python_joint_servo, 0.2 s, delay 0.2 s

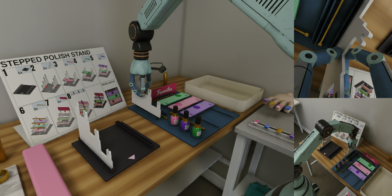R joints -1 39 77 0 54 -97, 574 8 96, 0 0 -100, -14 99 1, 0, tips 0 -10 145, 5 5 143, -5 5 143. Torso joints 222. Base. Camera -47 385 393, 77 -50 -40, -54 -84 1
arm.servo_j([-0.012, 0.689, 1.337, 0.003, 0.946, -1.700])
arm.gripper.move(0.000)
arm.move_thumb(0.000, -0.010, 0.145)
arm.move_index(0.005, 0.005, 0.143)
arm.move_middle(-0.005, 0.005, 0.143)
torso.move(0.222)
base.move(0.000, 0.000, 0.000)

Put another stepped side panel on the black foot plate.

arm.servo_j([-0.140, 0.533, 1.597, -0.021, 0.846, -1.595])
arm.gripper.move(0.026)
arm.move_thumb(0.000, 0.015, 0.128)
arm.move_index(-0.021, -0.012, 0.119)
arm.move_middle(0.022, -0.013, 0.119)
